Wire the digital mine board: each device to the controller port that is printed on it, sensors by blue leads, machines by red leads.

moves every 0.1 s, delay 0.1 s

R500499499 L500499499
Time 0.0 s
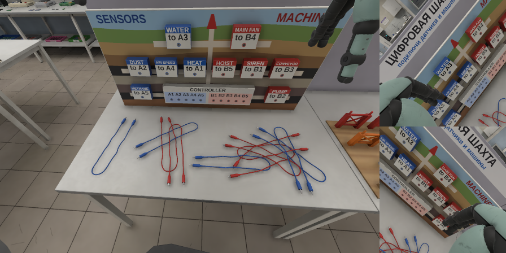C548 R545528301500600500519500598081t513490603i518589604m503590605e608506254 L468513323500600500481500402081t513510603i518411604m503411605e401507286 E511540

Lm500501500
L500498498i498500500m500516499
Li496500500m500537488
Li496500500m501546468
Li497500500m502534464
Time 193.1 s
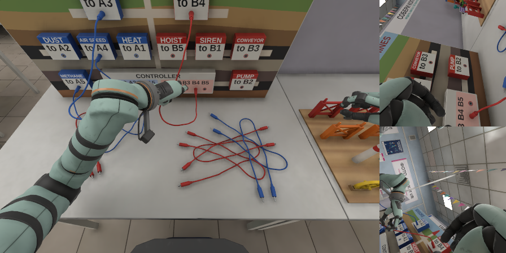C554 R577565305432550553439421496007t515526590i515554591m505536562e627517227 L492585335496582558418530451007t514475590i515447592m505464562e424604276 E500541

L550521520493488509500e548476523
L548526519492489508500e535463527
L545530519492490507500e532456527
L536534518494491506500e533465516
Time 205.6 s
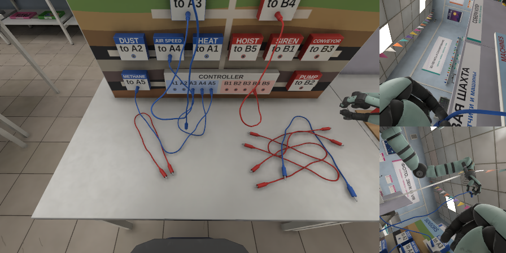C554 R577565305432550553439421496007t515526590i515554591m505536562e626517227 L494476337513575565425550456000t513468590i516455592m505462553e435517294 E500541

hold
hold
hold
hold
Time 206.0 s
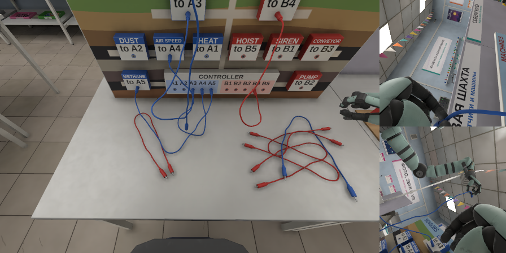C554 R577565305432550553439421496007t515526590i515554591m505536562e626517227 L494476337513575565425550456000t513468590i516455592m505462553e435517294 E500541

hold
hold
hold
hold
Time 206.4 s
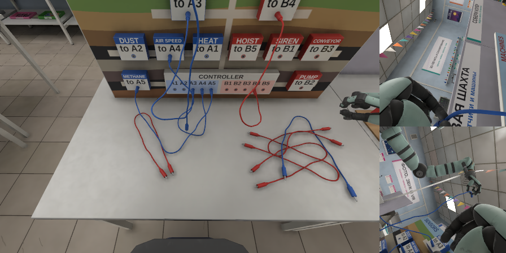C554 R577565305432550553439421496007t515526590i515554591m505536562e626517227 L494476337513575565425550456000t513468590i516455592m505462553e435517294 E500541

hold
hold
hold
hold
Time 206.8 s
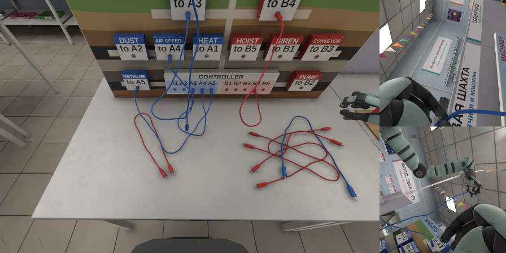C554 R577565305432550553439421496007t515526590i515554591m505536562e626517227 L494476337513575565425550456000t513468590i516455592m505462553e435517294 E500541

hold
R497497500500500499500 L510512491499503503500
R495496501499500498500 L523527483498507506500
R494496502499499497500 L528537478497510507500i501506497
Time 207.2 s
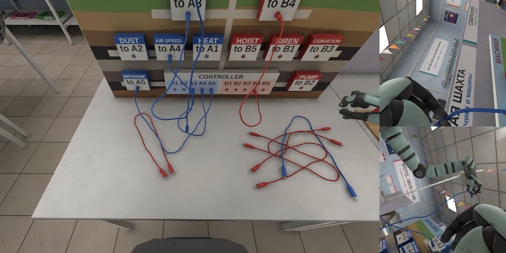C554 R576564306432551553438422496007t515526590i515554591m505536562e627517227 L498480335512576563422547458000t513468590i516455592m505462553e436518294 E500541

R493495503499499497500 L528543475496512509500t502493497i501507496
R491494505498499496500 L527546473495512510500t502492496i502508495
R489493506497499495500 L526547473496513510500t502491495i502509494e509523507
R489493506497499495500 L526547473496513509500t503490495i502510494e512525507
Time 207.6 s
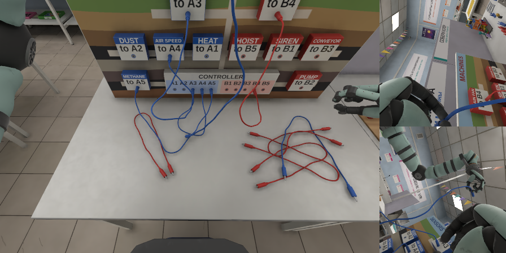C554 R573563308435556550434425498007t515526590i515554591m505536562e626517227 L511500324512581557410534471000t514468590i517455592m505462553e437526297 E500541

R489493506497499495500 L527547473496512510500t502489494i501511493e513522505
R488493506497499495500 L527548473497512510500e515522504
R488492506497499495500 L525547473498512509500e516524503
R488492506496499495500 L518551478498511507500e511534503
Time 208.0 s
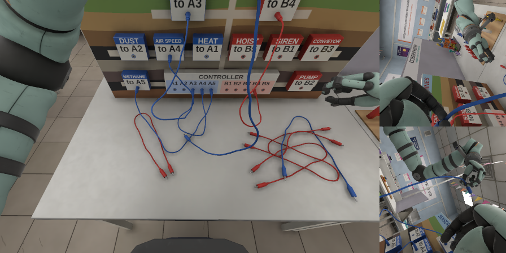C554 R568561312439565545427431500007t515526590i515554591m505536562e627519229 L524525311509585552402517489000t514468590i516455592m505462553e444539300 E500541

R488492506496499494500 L508554487498509503500e502545502
R488493507497500494500 L492554499497505497500e487559499
R488493506496500495500 L477552510496501493500t502491495i502509494e475570493
R487493505496499495500 L470551516496499490500t502492496i502508495
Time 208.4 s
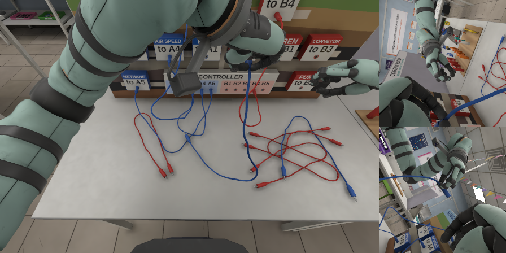C554 R563559315444572541422437503007t515526590i515554591m505536562e628523231 L524547309514586548402518497000t514468590i516455592m505462553e442556300 E500541

R488493506496499495500 L469550517496499489500t502495498i501505497
R491492506496500496500 L470550517496499489500e472570465
R491493506496501496500 L470550517497498489500e477566457
R490494504497500496500 L469551518497498489500e479558452
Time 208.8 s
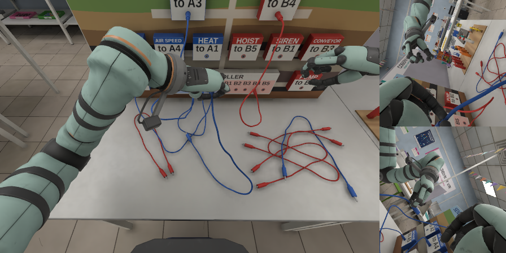C554 R559556318449578536418443507007t515526590i515554591m505536562e632535236 L512570317529585543406534494000t514468590i516455592m505462553e429588289 E500541

R490494504497500497500 L469551519497499489500e483548451
R492495504497500497500 L471549523498499490500e490537456
R493495503497500497500 L475546529499499492500i501506497e497525468
R493496503497500497500 L484541539499499495500t502493497i502507496e505511488
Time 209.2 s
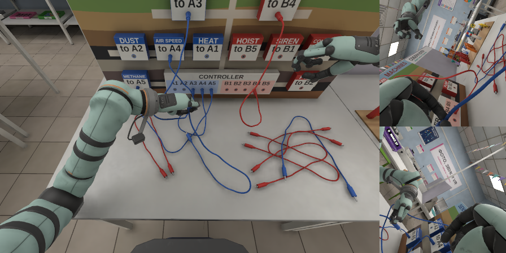C554 R556555320453582532415448509007t515526590i515554591m505536562e632539243 L499593327542581541413549491000t514468590i516455592m505462553e422610268 E500541

R494496503498500497500 L492534548500499497500t502492496i502508495e512499507
R495496503498500498500 L496527551t502491495i501509494e517491518
R495496502498500498500 L499522550t502490495i499510494e520485524
R495496501498500498500 L501516540t502489494i498510494e519484523
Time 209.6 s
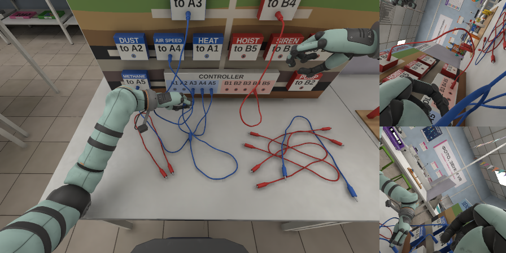C554 R553554322457586528413452511007t515526590i515554591m505536562e630540248 L496609351545580540416553490000t514468590i518455592m505462553e428609271 E500541

R496496500 L500510528t502489494i500511493e515487518
R497498499 L500503514
R498498499
Lt502491495i501510494
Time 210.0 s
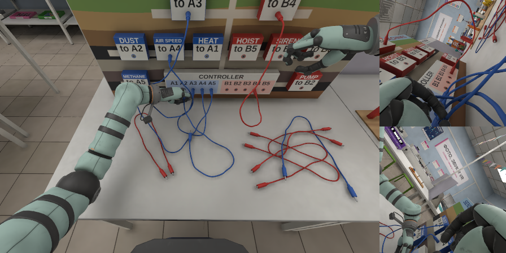C554 R552553322457586527413453512007t515526590i515554591m505536562e630540250 L496613359545580540416553490000t513468590i517455592m505462553e432606275 E500541

Lt502494497i500506496
Lt502495498i500505497
hold
hold
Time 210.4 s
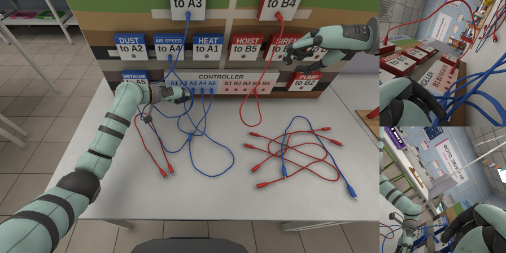C554 R552553323457586527413453512007t515526590i515554591m505536562e630540250 L496613359545580541415552490000t514468590i516455592m505462553e432606275 E500541

L499497500
hold
hold
hold
L499500502
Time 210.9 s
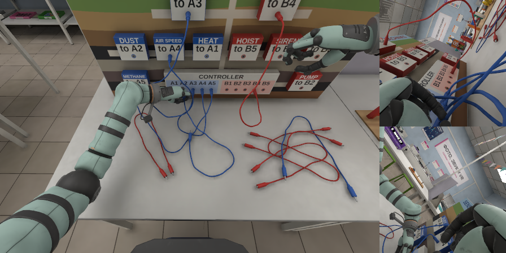C554 R552553323457586527413453512007t515526590i515554591m505536562e630540250 L496612360545580541415552490000t514468590i516455592m505462553e432606275 E500541

L499500505
L499499505
L499499503
L499498503
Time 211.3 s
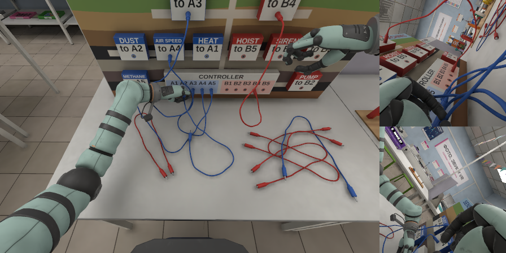C554 R552553323457586527413453512007t515526590i515554591m505536562e630540250 L496613362545580541415552490000t514468590i516455592m505462553e433605277 E500541

L499497504
L498498504
L497498504
L498497506i501506497
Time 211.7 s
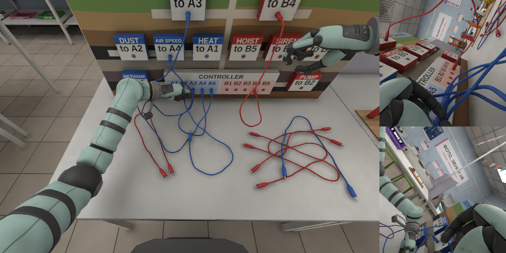C554 R552553323457586527413453512007t515526590i515554591m505536562e630540250 L496613364545580541415553490000t514468590i516455592m505462553e433603278 E500541

L498498507t501493497i501507496
L499498508t501492496i502508495
L499499509t501490495i502509494
L498499507t501489495i502510494
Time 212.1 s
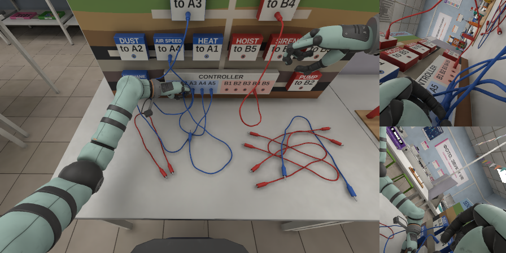C553 R552553323457586528413453512007t515526590i515554591m505536562e629540251 L495612366545580541415552490000t515468590i516455591m505462553e434602281 E500541

Li500511494
Lt501488494
hold
L498499503i501511493
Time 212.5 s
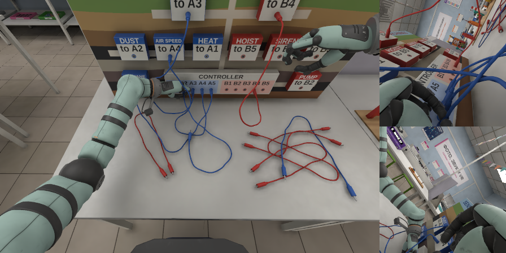C553 R552553323457586527413453512007t515526590i515554591m505536562e629540251 L495612367545580541415552490000t516468590i517456591m505462553e435601282 E500541

L498499504
L498500506
hold
hold
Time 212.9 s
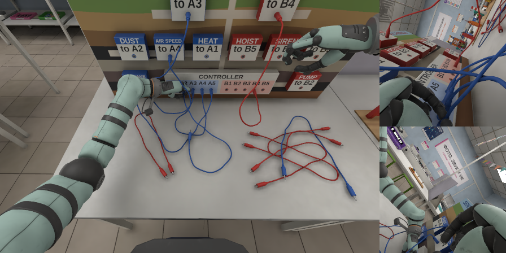C553 R552553323457586528413453512007t515526590i515554591m505536562e629540252 L495613368545580541415552491000t516468590i517456591m505462553e435601283 E500541

L498499501
L498498496
L498498495
hold
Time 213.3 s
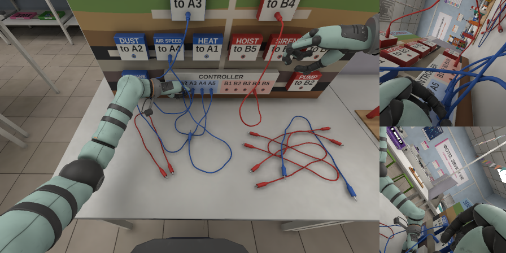C554 R552553323457586527413453512007t515526590i515554591m505536562e629540250 L495613366545580541415552490000t515468590i516455592m505462553e434602280 E500541

L499497496t501492496i501508495
Lt500495498i500505497
Lt501494497i501506496
hold
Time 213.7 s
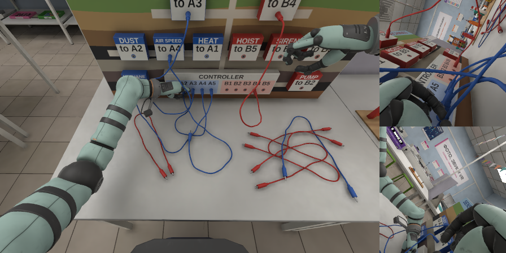C554 R552553322457586527413453512007t515526590i515554591m505536562e630540249 L495612366545580541415552490000t514468590i516455592m505462553e434602279 E500541

Lt501498498i500502498m500501503
Lt501504500i498495499m500500505
Lt501506500i498492499m500502507
Lt501506500i499493500m500500506
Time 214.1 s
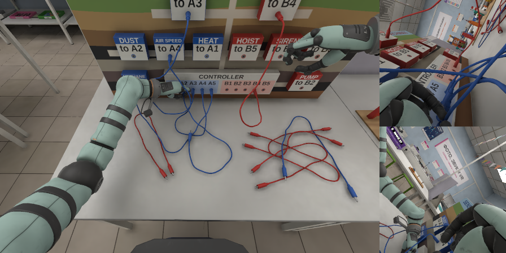C554 R552553322457586527413453512007t515526590i515554591m505536562e630540249 L495612366545580541415552490000t514469590i516453592m505463556e434602279 E500541

Lm500500504
Lt500501500
Lm500500501
R500499498 L497495495
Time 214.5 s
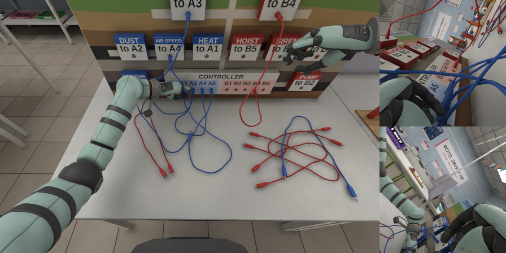C554 R552553323457586527413453512007t515526590i515554591m505536562e630540250 L495612366545580541415552490007t515475590i515446592m505464562e434602280 E500541

R502500496501500501500 L493486484
R505501494503500502500 L488479471
R507502492504500503500 L484475459500501499500
R509503490504500504500 L481474453501501498500
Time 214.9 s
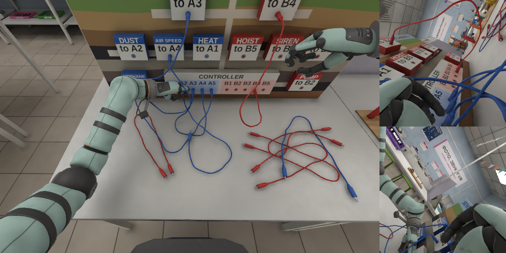C554 R554554321456585529413451511007t515526590i515554591m505536562e630539247 L492608359544580541415552490007t515474590i515446592m505464562e428605275 E500541

R511505489505500505500 L479475451501501498500
R513506488505501506500 L478476452501501497500e473510473
R515506487505501506500 L475476453502501497500e474508472
R513507486506500506500 L472476454502501496500e471505471
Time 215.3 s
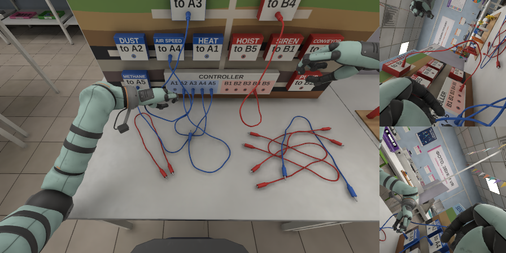C554 R559556318449579535418444508007t515526590i515554591m505536562e632536238 L484597338547577542417555491007t515474590i515446592m505464562e415611264 E500541

R512507486506500506500e488461486 L470476457502501495500e471502470
R513506487505501507500e488469491 L466476459503501495500e471499469
R514504487506501507500e492481492 L461474460503501495500t503504501e471497466
R494494495500500498500e503507502 L500499499500500500500t506510503e504500505 B500500500
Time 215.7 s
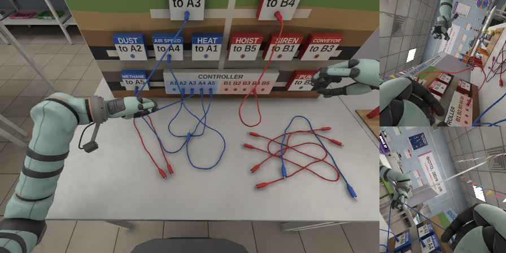C554 R565560312441569543425434503007t515526590i515554591m505536562e625517227 L470586318552573544420560495000t509464587i515446592m505464562e399611246 E500541

Re506514506 L503502500501499501500t506513504
Lt501504501
Lt499500500
hold
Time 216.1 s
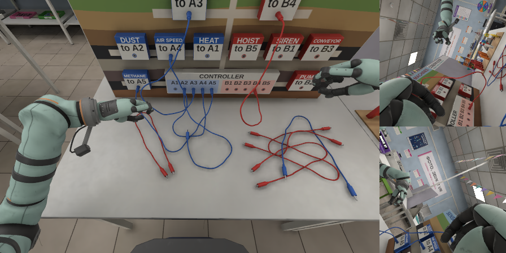C553 R564558313444571542423437503007t515526590i515554591m505536562e628519231 L472586320553572545421561496008t516476591i515446592m505464562e403612251 E500541

hold
hold
hold
hold
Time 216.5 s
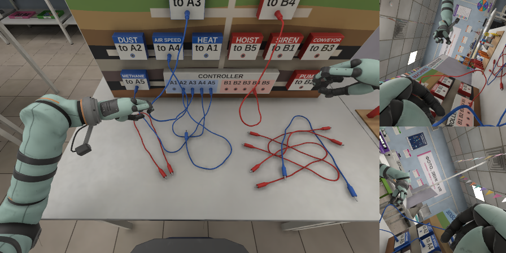C554 R564559313443571542423436504007t515526590i515554591m505536562e627520230 L472586320552572545420560495007t514474591i515446592m505464562e402612250 E500541

R499499498
hold
hold
hold
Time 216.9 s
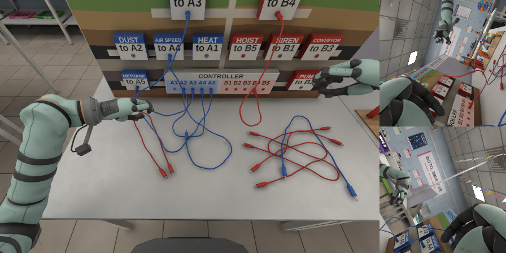C554 R564559313443571542423436504007t515526590i515554591m505536562e628520230 L472586320552572545420560495007t514474591i515446592m505464562e402612250 E500541

hold
hold
hold
hold
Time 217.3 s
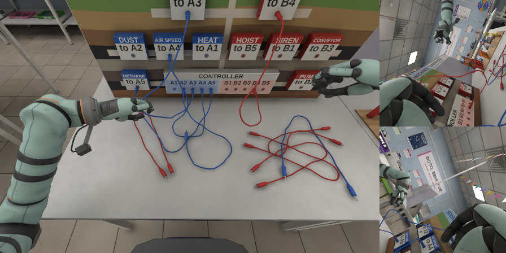C554 R564559313443571542423436504007t515526590i515554591m505536562e628520230 L472586320552572545420560495007t514474591i515446592m505464562e402612250 E500541

hold
hold
hold
hold
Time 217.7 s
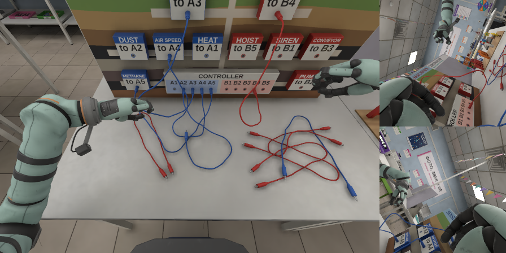C554 R564559313443571542423436504007t515526590i515554591m505536562e628520230 L472586320552572545420560495007t514474591i515446592m505464562e402612250 E500541

hold
hold
hold
hold
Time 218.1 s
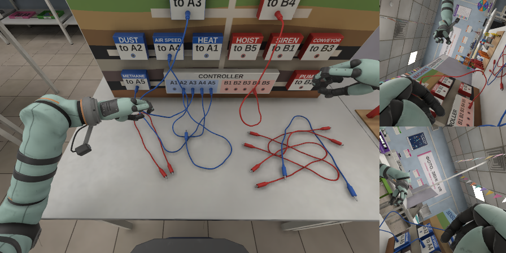C554 R564559313443571542423436504007t515526590i515554591m505536562e628520230 L472586320552572545420560495007t514474591i515446592m505464562e402612250 E500541

R503500496501500502500 L485492494501500498500
R507502493503500504500 L469485489502500495500
R509503490504500505500 L459481486504500493500
R512506489504501506500 L452478484504499493500e484497475
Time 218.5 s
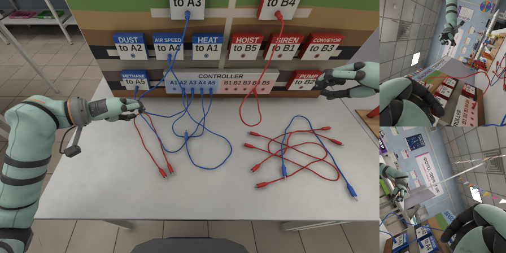C554 R566559312441568543425434502007t515526590i515554591m505536562e627519229 L465583318555570546423563496007t514474591i515446592m505464562e398611247 E500541

R515507488505502507500 L449477482504499492500
R517508488505502508500 L450477482504500492500
R515507489505502507500 L450477483504500492500
R512506491504501505500 L451478484503499492500
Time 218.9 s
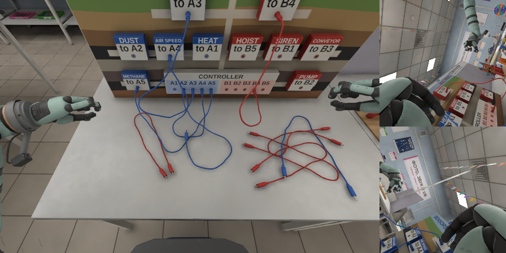C554 R573563308435556550434425499007t515526590i515554591m505536562e627517227 L441572310563559551432573500007t514474591i515446592m505464562e390608233 E500541

R509504493502501504500 L458481486503499494500
R507503494502501504500 L468485489502500495500
R504501496 L482491494501500497500
hold
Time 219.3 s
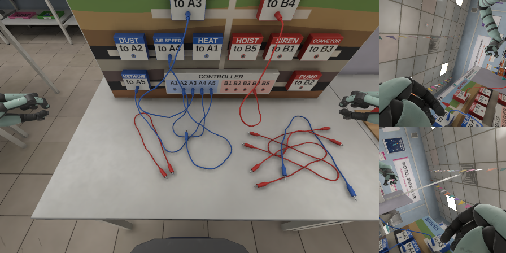C554 R577565305432550554439421497007t515526590i515554591m505536562e627518227 L426565305567552554438578502007t514474591i515446592m505464562e386606229 E500541

hold
hold
hold
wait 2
L501500499
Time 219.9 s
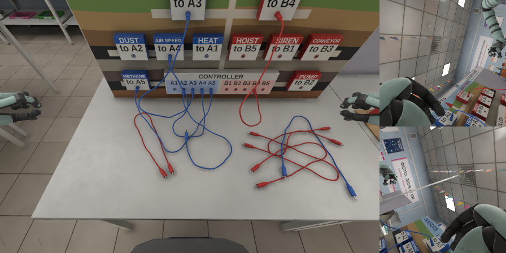C554 R577565305432550554439421496007t515526590i515554591m505536562e627518227 L424565305567551554438579502007t514474591i515446592m505464562e386605228 E500541

hold
hold
hold
B498504500
B491514500
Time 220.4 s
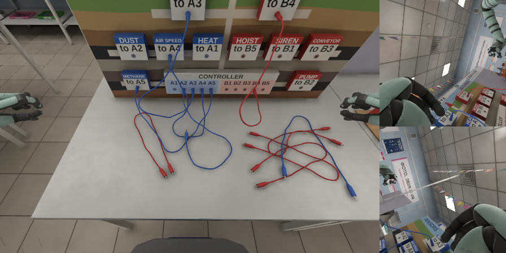C554 R577565305432550554439421496007t515526590i515554591m505536562e627518227 L425565305567551554438579502007t514474591i515446592m505464562e386606228 E500541

B482526500
B477534499
B477535499
B481528500
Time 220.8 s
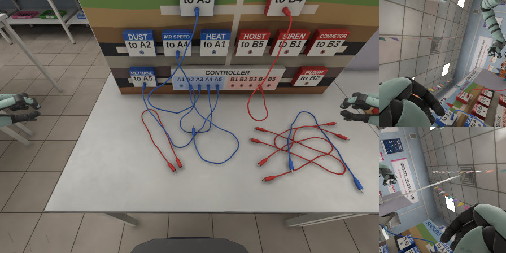C554 R577565304432550554439421496007t515526590i515554591m505536562e625517226 L424565304567551554438579502007t514474591i515446592m505464562e385605227 E500541

L504499503 B489516500
hold
hold
hold
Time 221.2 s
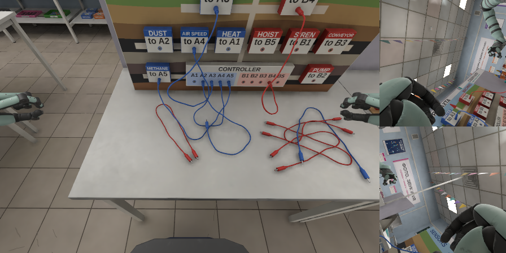C553 R578565306432550554439421496007t515526590i515554591m505536562e629518229 L425565305567550554439579503007t514474591i515446592m505464562e388606230 E500541

hold
hold
hold
hold
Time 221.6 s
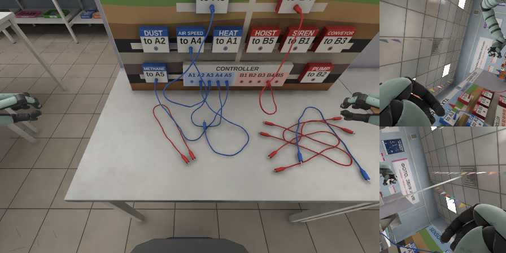C554 R577565305432550554439421496007t515526590i515554591m505536562e627517227 L424565304567551554438579502007t514474591i515446592m505464562e386606228 E500541

hold
hold
L503499499500500501500
L517503501500498505500
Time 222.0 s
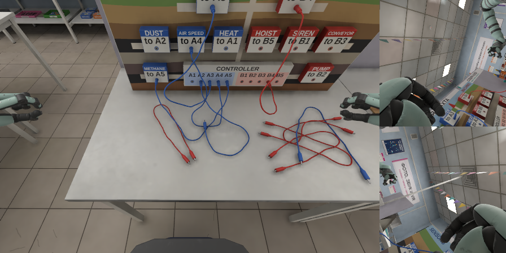C554 R577565305432550554439421497007t515526590i515554591m505536562e627518227 L424565305567551554438579502007t514474591i515446592m505464562e386606228 E500541

L534509504500495509500
L548512506499493513500
L557514508498492516500e503499517
L560515508498492516500e503497527
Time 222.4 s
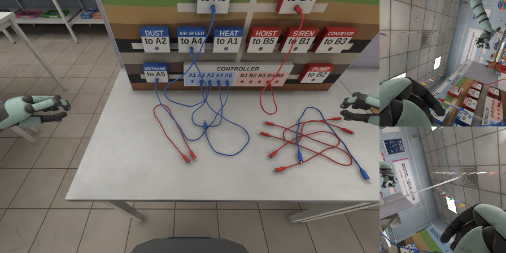C554 R577565305432550554439421497007t515526590i515554591m505536562e627518227 L438569307556560557429570497007t514474591i515446592m505464562e388606230 E500541

L561516508498492516500e505494537
L560517508497492516500e512493548
L560516508497492516500e523493557
L559517508496491515500e536494561
